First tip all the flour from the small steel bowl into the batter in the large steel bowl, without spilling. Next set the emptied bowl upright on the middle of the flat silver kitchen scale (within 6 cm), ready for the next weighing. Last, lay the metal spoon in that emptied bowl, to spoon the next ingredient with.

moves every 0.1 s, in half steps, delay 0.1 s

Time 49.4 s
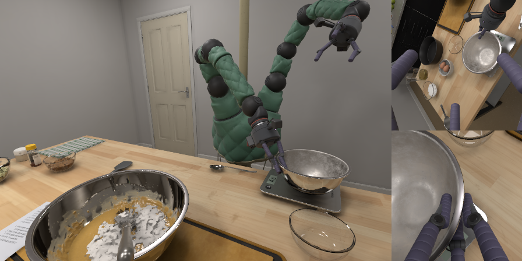C517 R563579390519568429421468447015e520483494 L614495427439558446458534584102e648441546

R500510504e502508494
R500510504e502508494
R500496504e500498498
Re502498496
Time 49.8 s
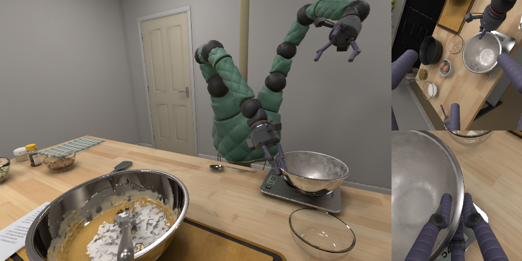C517 R563580390520567429421468448015e520484494 L613495427439558446458534584102e648441545

hold
hold
hold
hold
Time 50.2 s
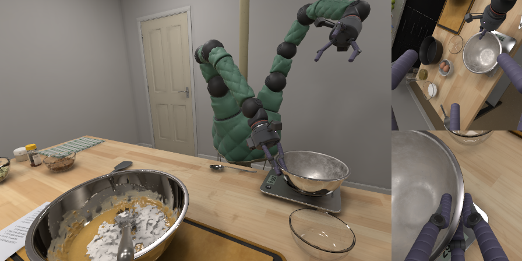C517 R563580390519568429421468447015e520483494 L614495426439558446458534584102e648441545

R500496502500500500526
hold
hold
hold
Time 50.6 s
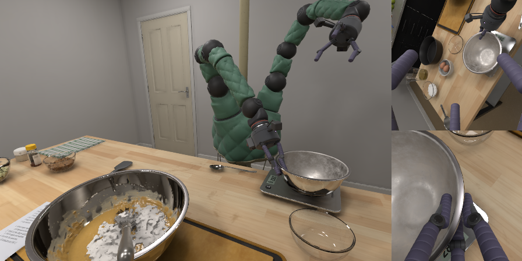C517 R563580390519568429421468447016e520483494 L614495427439558446458534584102e648441545

hold
hold
hold
hold
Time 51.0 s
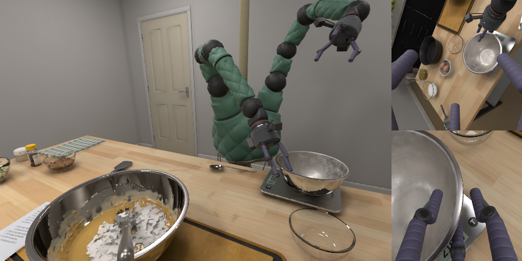C517 R563580390519568429421468447042e520483494 L614495427439558446458534584102e648441545

hold
hold
R498498502
hold
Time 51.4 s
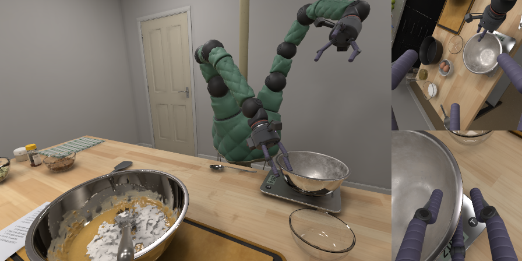C517 R563580390519568429421468447042e520483494 L614495427439558446458534584102e648441545

hold
hold
R496490506 L492504502500502500492
R497482510 L482512505500506500485
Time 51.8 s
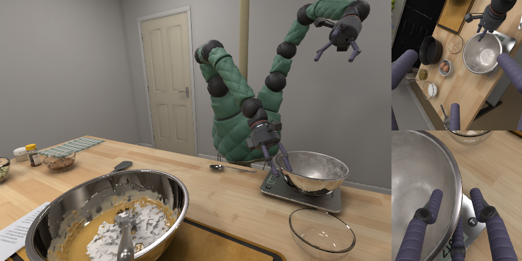C517 R563580390519568429421468447042e520484494 L614495427439558446458534584102e648441545

R493466520e488468509 L462526506500512498500
R492452529500498500503e483450511 L446536509498520498477
R488430539 L426552510498526496500
R482416543500500500508 L411564513498532496474
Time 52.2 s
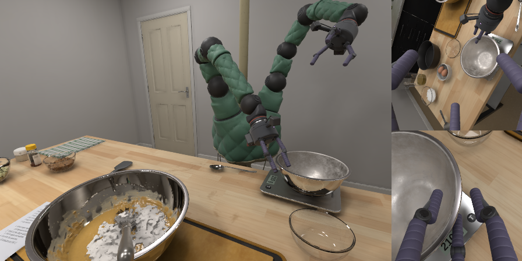C517 R562576393520568429421468447042e518479496 L609499427436558450463534586097e648442543

R468410542500506500500 L401576514498534496500
R448416537500510500510 L397580514498536496493
R421432524500516500500 L395580514498538496500
R397448512500520500507 L395580514498538494491
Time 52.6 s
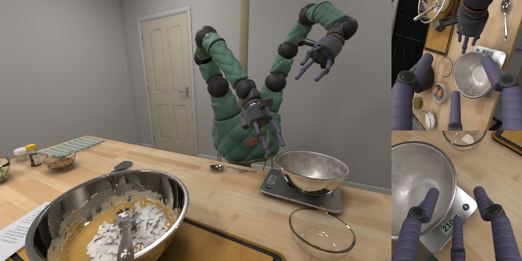C517 R557562400518568429420468449055e513466503 L592511429429559462482536591065e646444533

R376462503500526500500 L395580514498538494500
R366470498502528500507 L397580514498538496491
R362474496502530500500 L395580516498538496500
R360476496502530502506 L397580516498538496492
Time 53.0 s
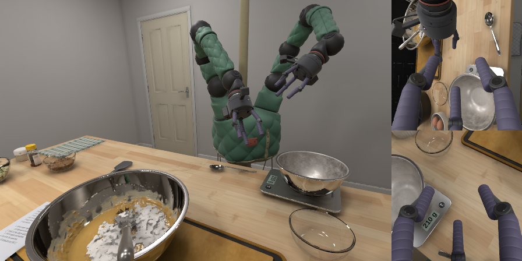C517 R538554400509567427414468460068e507460510 L574526430424562479505537593049e640449519

R360476496500530502500 L397580516498538496500
R360474498500530502506 L399580516498538496493
R362472498500530500500 L399580514498536496500
R364474498500530500500 L403582514498534496500
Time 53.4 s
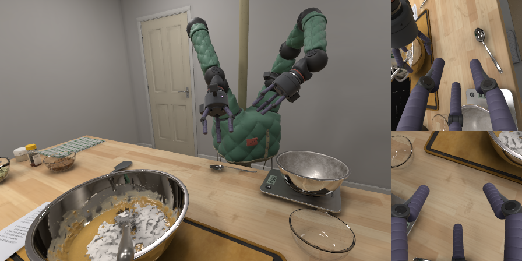C517 R510550399494568427408468478080e503455513 L553542432423564499530538588035e627458501

R376476499500528500500 L412584511498530496500
R390478498500526502500 L426588510498526498495
R420482501500520502500 L446592505498520498500
R446486501500514502500 L462596504500514498500
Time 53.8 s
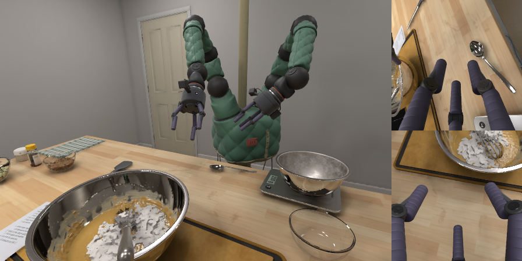C517 R491547398484568428406469491080e501453512 L539556434425566511545537581030e618466492

R472492504 L478596499
L488594499
L496584496498500502500
R502496502 L498572498
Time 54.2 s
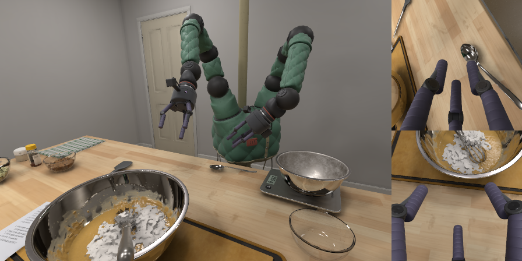C517 R483546398479568430405468497080e499452512 L534573433427566516550537578030e612477483

L500550498
L500534500
L500514500
R502496504 L500504502
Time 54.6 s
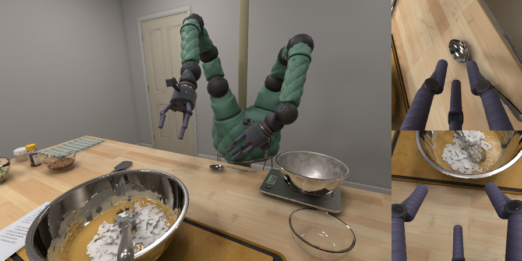C517 R483546398479568430405468497080e499452512 L533584433426566516550538578030e611485479

hold
hold
hold
hold
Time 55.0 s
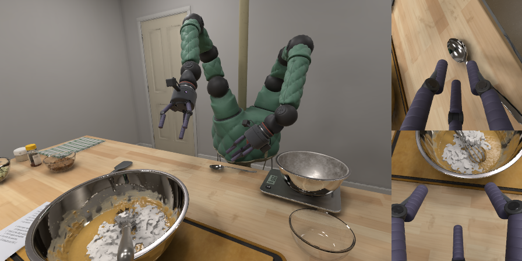C517 R483546398479568430405468497080e499452512 L533585432426566515550538578030e611485479

R504496504 L502494506
hold
hold
hold
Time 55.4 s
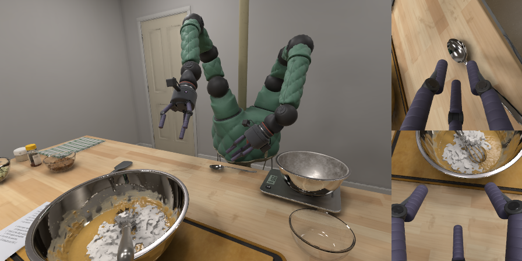C517 R484546398479568430405468497080e500452512 L533584433426566515550538578030e611485479

hold
L500504502
L498516502
L494534502
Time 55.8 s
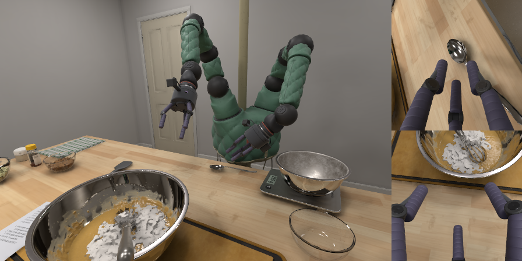C517 R484546398479568430405468497080e500452512 L533585433426566515550538578030e611485479

L492548500
L492550500
L494544500
L498530502
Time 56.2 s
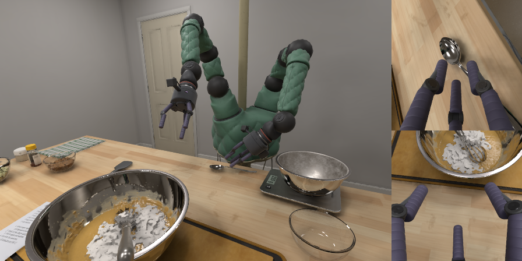C517 R484546398479568430405468497080e500452512 L532592433426566516550538578030e609491477

L500518502
hold
hold
hold
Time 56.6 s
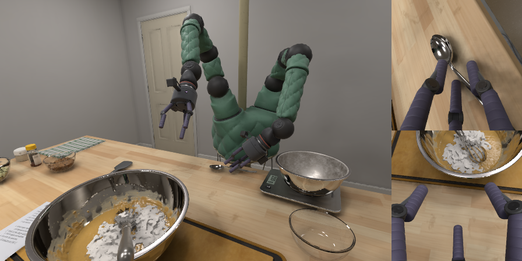C517 R484546398479568430405468497080e500452512 L531597432426566515550538578030e609494475

L500498504500500498490
L500498504500500498490
L500498504500500500490
hold
